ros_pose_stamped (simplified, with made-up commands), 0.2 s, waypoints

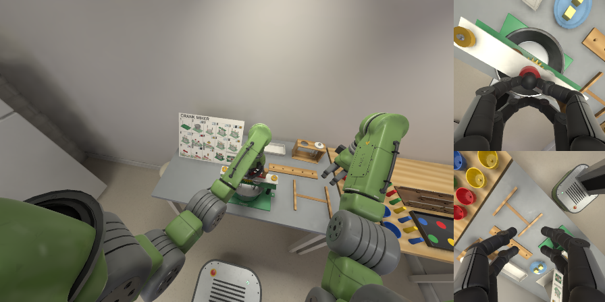R 521 -331 303, 0 1 -100, -70 72 0, 39, tips 18 -28 147, 18 27 147, -18 27 147, -18 -27 147. L 526 -11 204, 0 0 -100, 52 -86 0, 16, tips 16 16 145, 18 -17 145, -18 -5 140, -18 4 141. Base. Camera 111 16 827, 64 14 -75, 22 -98 0
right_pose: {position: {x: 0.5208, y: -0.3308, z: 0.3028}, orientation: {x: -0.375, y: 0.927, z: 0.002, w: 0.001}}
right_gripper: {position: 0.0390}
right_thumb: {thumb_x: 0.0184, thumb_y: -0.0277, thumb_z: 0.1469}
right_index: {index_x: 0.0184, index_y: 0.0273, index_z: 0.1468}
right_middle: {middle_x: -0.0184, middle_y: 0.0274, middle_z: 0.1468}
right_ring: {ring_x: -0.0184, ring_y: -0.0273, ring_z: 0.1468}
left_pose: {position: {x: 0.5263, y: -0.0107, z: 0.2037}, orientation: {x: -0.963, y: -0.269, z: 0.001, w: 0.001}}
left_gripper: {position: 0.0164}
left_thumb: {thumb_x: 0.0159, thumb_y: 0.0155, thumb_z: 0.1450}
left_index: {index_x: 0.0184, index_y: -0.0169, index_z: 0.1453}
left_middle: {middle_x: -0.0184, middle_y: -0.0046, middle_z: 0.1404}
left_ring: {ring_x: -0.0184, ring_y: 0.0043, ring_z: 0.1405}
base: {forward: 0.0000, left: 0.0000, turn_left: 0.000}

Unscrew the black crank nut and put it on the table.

right_pose: {position: {x: 0.5207, y: -0.3309, z: 0.3028}, orientation: {x: -0.375, y: 0.927, z: 0.002, w: 0.002}}
right_gripper: {position: 0.0401}
right_thumb: {thumb_x: 0.0184, thumb_y: -0.0279, thumb_z: 0.1469}
right_index: {index_x: 0.0184, index_y: 0.0285, index_z: 0.1468}
right_middle: {middle_x: -0.0184, middle_y: 0.0285, middle_z: 0.1468}
right_ring: {ring_x: -0.0184, ring_y: -0.0285, ring_z: 0.1468}
left_pose: {position: {x: 0.5281, y: -0.0138, z: 0.2050}, orientation: {x: -0.933, y: -0.360, z: -0.003, w: -0.003}}
left_gripper: {position: 0.0016}
left_thumb: {thumb_x: 0.0190, thumb_y: -0.0215, thumb_z: 0.1210}
left_index: {index_x: 0.0184, index_y: 0.0344, index_z: 0.1046}
left_middle: {middle_x: -0.0184, middle_y: 0.0331, middle_z: 0.1096}
left_ring: {ring_x: -0.0184, ring_y: -0.0334, ring_z: 0.1096}
base: {forward: 0.0000, left: 0.0001, turn_left: 0.000}
